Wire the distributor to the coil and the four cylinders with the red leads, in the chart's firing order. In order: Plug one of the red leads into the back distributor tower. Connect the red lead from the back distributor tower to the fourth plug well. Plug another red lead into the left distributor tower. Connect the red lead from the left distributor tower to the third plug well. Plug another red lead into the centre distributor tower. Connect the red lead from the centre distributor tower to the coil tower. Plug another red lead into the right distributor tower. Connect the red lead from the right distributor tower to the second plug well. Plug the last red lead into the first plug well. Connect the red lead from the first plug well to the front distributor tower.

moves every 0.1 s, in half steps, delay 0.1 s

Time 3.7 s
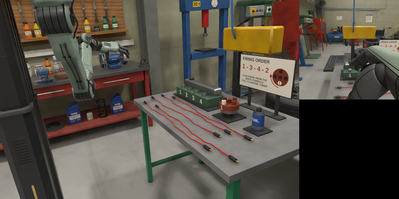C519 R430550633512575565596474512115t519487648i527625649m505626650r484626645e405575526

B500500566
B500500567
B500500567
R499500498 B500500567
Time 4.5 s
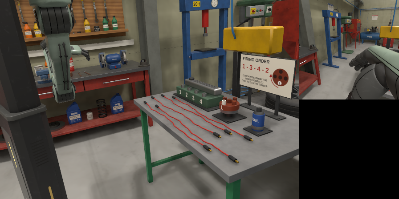C519 R360550633485575564583474549115t519487648i527625649m505626650r484626645e379575525

B500500555
B500500550
B500500545
B500500539
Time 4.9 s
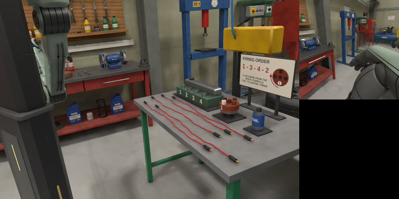C519 R334550626476575561575474561115t519487648i527625649m505626650r484626645e370575522

R502498502 B500500533
B500500526
R502500500 B500500520
B500500513
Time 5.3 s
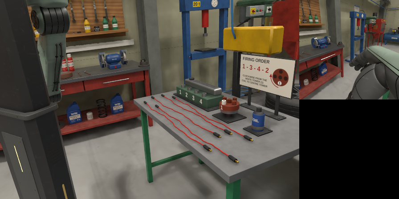C519 R320550620470575559569474568115t519487648i527625649m505626650r484626645e365575519

R504500500
B507500500
B519500499
B533500500
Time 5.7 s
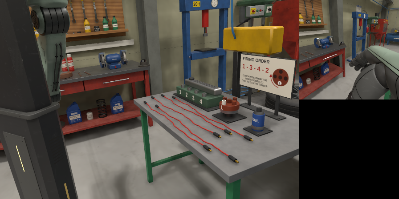C519 R320549622470575559569474568115t519487648i527625649m505626650r484626645e366575522

B543500500
B548500500
B548500501
B543500501
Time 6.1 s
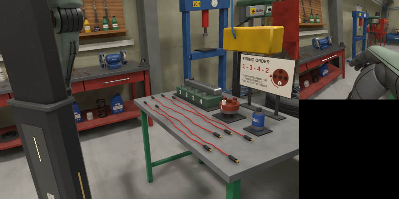C519 R331550641470575558569475568115t519487648i527625649m505626650r484626645e376575540

B534500501
B521500500
B508500499
B500500493
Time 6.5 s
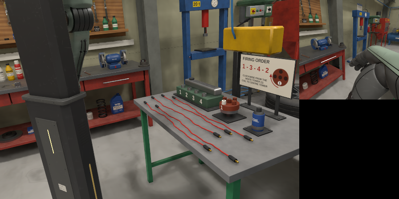C519 R336550650470575558569475568115t519487648i527625649m505626650r484626645e380575549

B499500483
B499500472
R506502506 B500500463
B500500455
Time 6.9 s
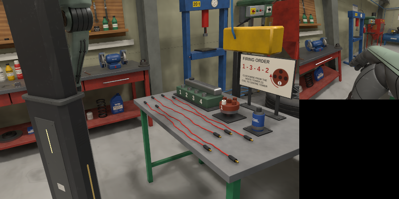C519 R350550656475575561575474561115t519487648i527625649m505626650r484626645e385575551

B500500448
R500498498 B500500443
B500500439
B500500437
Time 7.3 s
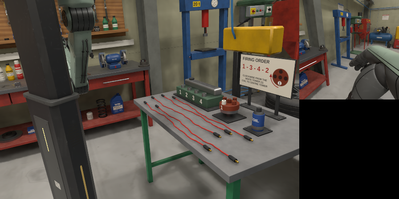C519 R380550664487575565584474547115t519487648i527625649m505626650r484626645e395575554

R502500502 B500500437
B500500440
B500500443
B500500447
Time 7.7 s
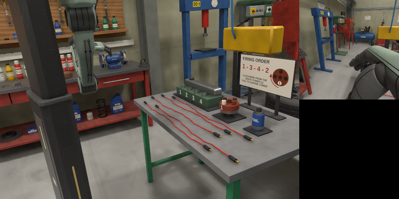C519 R408550666497575566591475533115t519487648i527625649m505626650r484626645e407575556

B500500454
B500500462
R497500499 B500500471
B500500481
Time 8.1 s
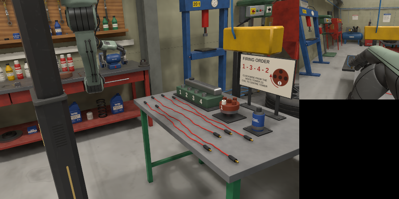C519 R429550665505575566594475522115t519487648i527625649m505626650r484626645e414575556

R497500499 B500500492
R497500499
hold
hold
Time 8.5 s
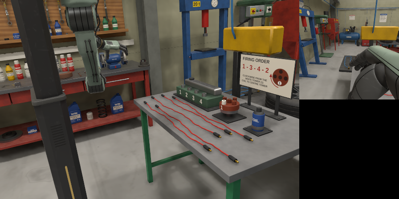C519 R431550665506575566595474520115t519487648i527625649m505626650r484626645e415575556

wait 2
Ri499500500m500496500
Ri497500500m500472496r500482501
Ri494500500m501440475r500449490
Ri494500499m502438453r502427457
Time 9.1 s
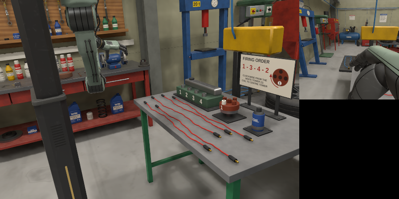C519 R431550665506575566594474520110t519487648i525625649m505607648r484615646e415575556

Rm502460449r503444438
Rm502485469r503476447
Ri499504499m501496489r501497474
Rm501498493
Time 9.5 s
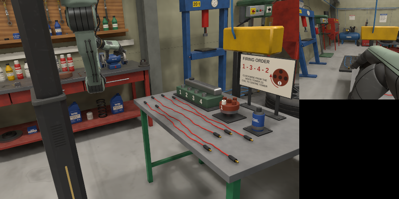C519 R431550665506575566594474520081t520487647i520620650m508553595r487548584e415575556

hold
R500506500m500500496e500506500
R500520500e500520500
R500534500e500534500
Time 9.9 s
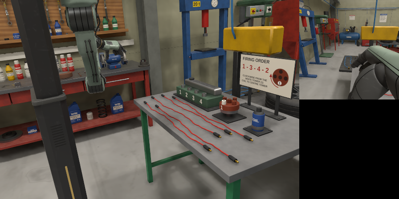C519 R431551665506575566594474520083t520487647i520625648m508552590r487549580e415577556

R500546500e501542497
R500552500e501546495
R500548500e501546495
R500540500e500542500
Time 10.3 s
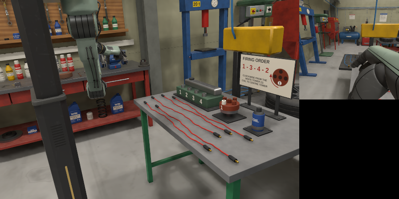C519 R431561665506575566595475520083t520487648i520625648m508553590r487549580e415586555

R500538500e500540500
R500538500e500540500
R500540500e500540500
R502538499e500540500
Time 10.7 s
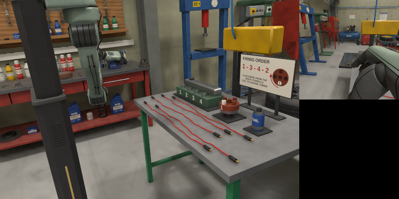C519 R431571665506575566594474520083t520487648i520625648m508553590r487549580e415595555

R502528499e499536505
R500514500e498522508
hold
hold
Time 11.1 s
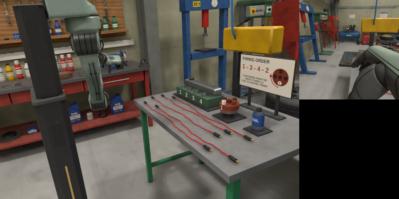C519 R431575665506575566594474520083t520487648i520625648m508553590r487549580e415600556

hold
hold
R519504482495500499500t500501500i500494501
R539508463489500497500t500504501i500491501
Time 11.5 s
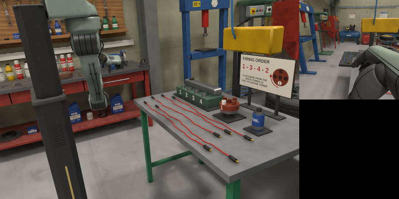C519 R432575665506576565594474521083t520487648i520625648m508553590r487549580e416601556

R556512449486500496500t500507501i500489501
R568514437484502496500t500510501i500490501
R573516432481502495500t500511500i500490500
R575516431481502495500t500511500i500489500
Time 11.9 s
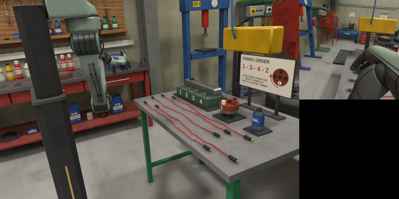C519 R445578652509582556594474523067t520496649i520611650m508553590r487549580e422604550

R575518431481502495500t500510500i500489494
R576518432481502495500t500509499i500489489
R578516431480502493500t500510494i501490484
R577518430480502493500t501511486i502491486
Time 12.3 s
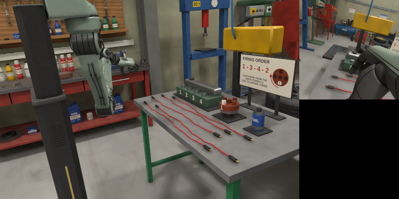C519 R462582636512589544593474526046t520509648i520595642m508553590r487549580e429608544

R575518431481502495500t501511483i502491492
R575518431479502496500t502509486i502491497
R575516431480502493500t501509492i501494499
R575518431480502493500t501509497i501496500
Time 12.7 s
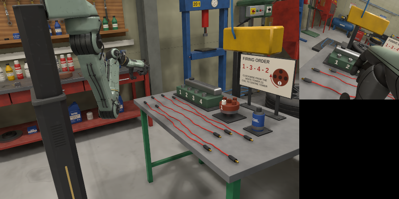C519 R479586620516594530592475529026t522523630i523583631m508553590r487549580e435610538

R576518432480502493500t499500501i500497499r500500499
R576518432480502493500t500506499i501490496m500500497r500500497
R575518431481502495500t500496500i500499500m499500500r500499500
R575518431481502495500t501500499i500502501m500500501r500500501
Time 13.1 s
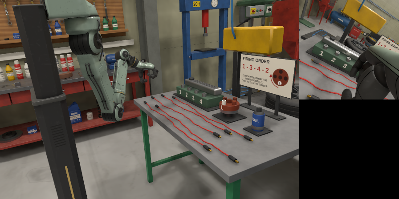C519 R498591602521597514591476533016t522529629i524576628m508553588r487548578e440611532

R575518431480502493500t500502500i499505502
R575518431480502493500t501508498i501495498m500500499r500501499
R574518433480502493500t501515495i502486494m500500496r500500496
R576518432480504493500t500501500i500502500m500500501r500499500
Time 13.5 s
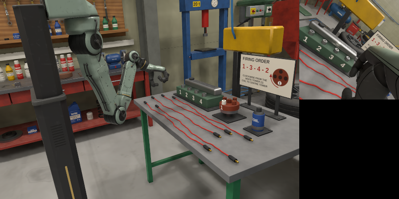C519 R513595588524597502591477535013t522533628i524577629m508553589r487549579e444612526

R575518431480502493500i499507503m500500502r500500502
R575520431481502495500
R575520431482502492500
R575518431482502492500
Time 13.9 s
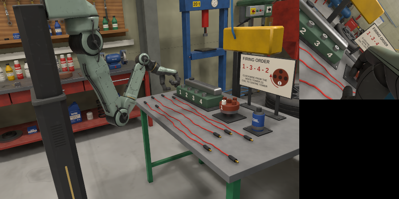C519 R530599572527595487591479537015t522533628i523580631m508552590r487549580e448613522

R575518431480502493500
R576518432480502493500
R575520433480502493500
R575520433480502493500
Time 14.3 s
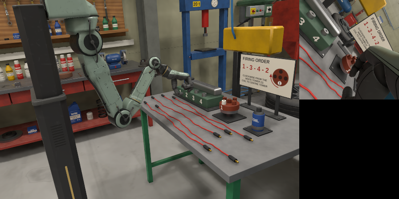C519 R546603556531591473590481539015t522532628i523581631m508553590r486549580e452612519

R576520432482500492500
R576520432482500492500
R576520432480502493500
R576518432480502493500
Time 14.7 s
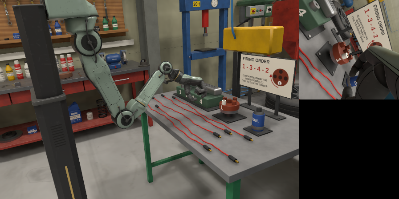C519 R563607540534585460590483541015t522532628i523581631m508553590r486549580e456612516

R576520432482500492500
R576520432482500492500
R578518431480502493500
R576520432480502493500
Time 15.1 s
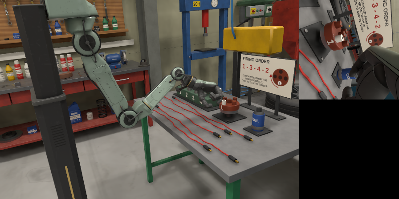C519 R580611524537577448589486542015t522532628i523581631m508553590r486549580e463610514

R576522432482500492500
R574526433482500492500
R568540437480500493500
R557558443480500493500
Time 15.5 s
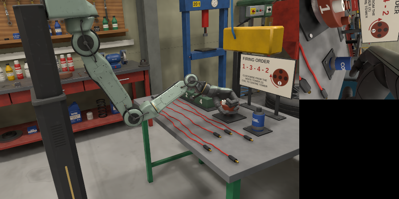C519 R597616508539567436590489543015t522532628i523581631m508553590r486549580e470607511

R542566457484500493500
R527566470487498494500
R517556481
R510542489
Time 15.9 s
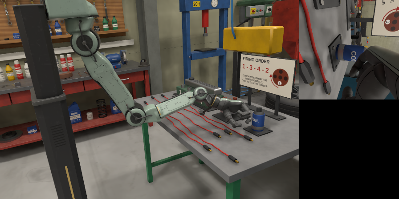C519 R605630498541558429589491544015t522532628i523581631m508553590r486549580e471607509

R505522497499500498500
hold
R499500503
hold
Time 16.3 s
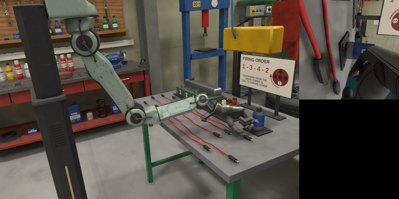C519 R606634497541557429589490544015t522532628i523581631m508553590r486549580e472606509

R500502500
R503508489
R506518478500502500500
R507530477
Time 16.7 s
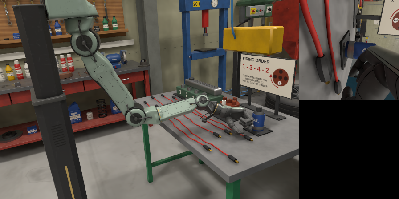C519 R607636495541557429589491544015t522532628i523581631m508553590r486549580e472606508

R506536483500502500500
R502532492
R502522499
R500512500
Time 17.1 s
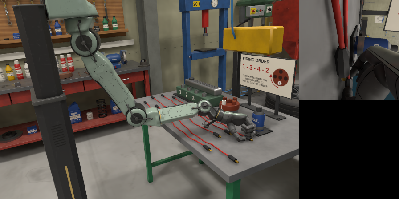C519 R608642493540557428590490543015t521533628i523581631m508553590r486549580e473606508

hold
Rt503499501
hold
Rt503500502i500498500
Rt502504501i500495500
Ri500495500
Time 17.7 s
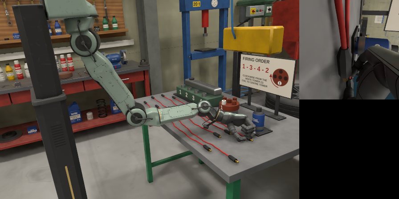C519 R607642493540557428590491543013t520533628i523579631m508553590r486549580e473606508

Ri500495500
Ri501495500
Rt503502501i501495500
Rt503502500i501494499
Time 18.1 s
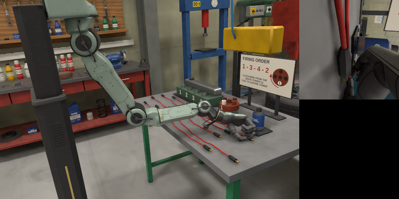C519 R608642493541557428590490543007t520537629i524573631m508552590r486549580e473606508

Rt502503500i501494499
Rt502503500i501494499
Rt502503499i501495498m500500499r500500499
Rt503513494i503487492m500500496r500500496
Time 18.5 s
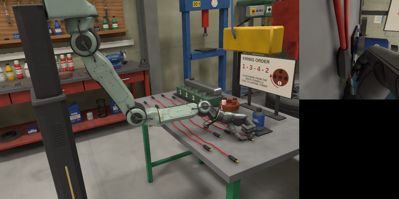C519 R608642493541557428590490543005t521538628i524571631m508552589r486549580e473606508

Rt504522488i504479486
R498506501t504524487i504477485m500500496r500500496
R498492504503500498500t504525487i504475484m500500496r500500497
R497472506507500491500m500500496r500500497
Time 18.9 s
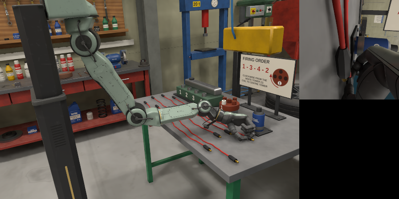C519 R608642493541557429590489543003t521539628i525571631m508553584r487549575e473606508

R498452508512500481500t504523487i504476484m500500496r500500497
R496444509517500474500t504520489i504480487m500500496r500501497
R497444506522500471500t503516492i502484490m500500496r500501497
R500446507525500471500m500500497r500501497
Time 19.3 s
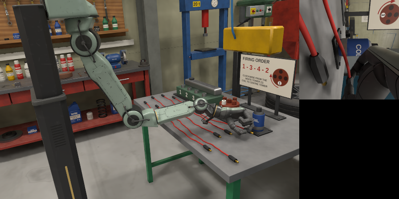C519 R608630495551558436586468540004t521539628i524570631m508553579r486550571e467609507

R499448510526500473500t503518491i504482489m500500497r500501497
R500446512525500476500t504521489i505479487m500501498r500501497
R498448513528500477500t504523487i505477485m500501498r500501498
R500448516529500478500t505525486i506475483r500501499
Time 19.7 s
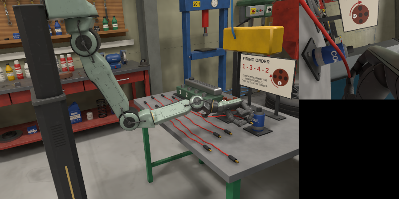C519 R608619498562559449578445531004t521539628i524570631m508554576r486551568e463610506

R500450521530500480500
R501452525531502482500t504524487i505476484
R501456530532502484500t504520489i505480487m500501499r500501499
R503458533535502484500t503516492i503484490m500501498r500501498
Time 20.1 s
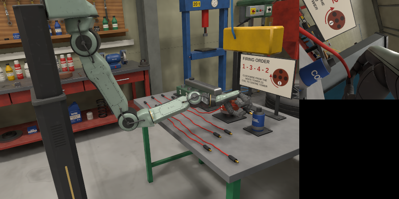C519 R608608504570561463569429515004t521539629i524570631m508554575r486552567e463610507

R503462537535502489500t503511495i503487493
R503464540534500491500t503513494i503486492m501500500
R505470544535502493500t502512495i502487493m500500501r500500501
R505474548536502495500
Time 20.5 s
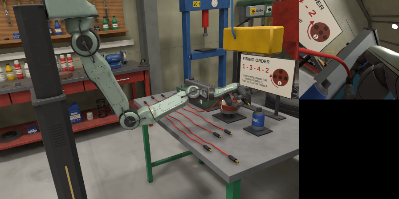C519 R609601514574563479564423493005t521539629i524570631m508555574r486552566e465609509

R504478551537502497500
R504484551537504499500t502515493i503485491m500500501
R505488553536504502500t503513494i503486492
R506490554535504505500i503487492
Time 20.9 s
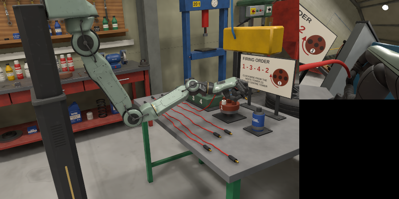C519 R610597526575566495562428470005t521539629i524570631m508555575r486552567e468608513

R506494554536504507500t503514493i503485491
R507496556536504509500t502517491i503483489
R507500556533506513500t503520490i504481488
R507498556534506515500t503522488i504479486r500499501
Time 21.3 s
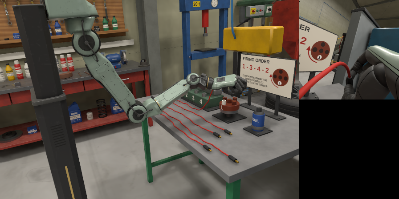C519 R612596539570570511565443450004t521539628i526570631m508555575r486552567e474604518

R507498559532506516500t504524487i503476484
R507498559532506519500t505525486i505475483
R508498560528508521500
R509498559528508523500i505475482
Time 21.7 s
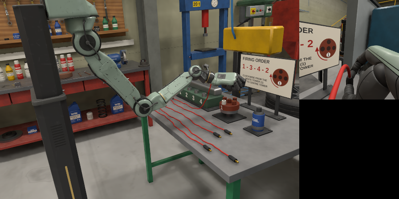C519 R613597552562575525568466435004t520539628i525570632m508555575r486552568e481599524

R509502559526510524500
R508510558524510525500
R509528548521510527500
R510542533517508525500
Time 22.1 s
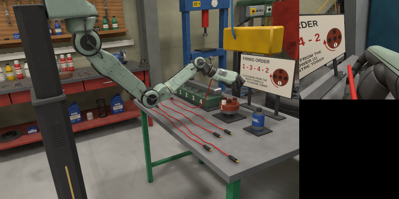C519 R615600565549580535566492426004t520539629i524570632m508555575r486552568e491590531

R506544518511504515500
R501536506503502505500
R500518500t505524487i505477484
R500504500t504522489i504478487m500500499r500501498
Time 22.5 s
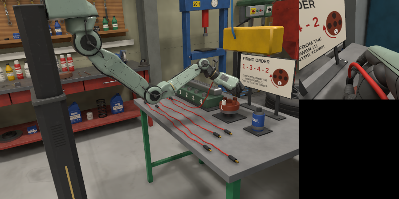C519 R615607568545581537565499424004t521539629i524570632m508555575r486552568e492588532

R500500500t504518492i504482490m500500498
Rt503513494i502486492
Rt503514494i503485492
Rm500500501r500500501
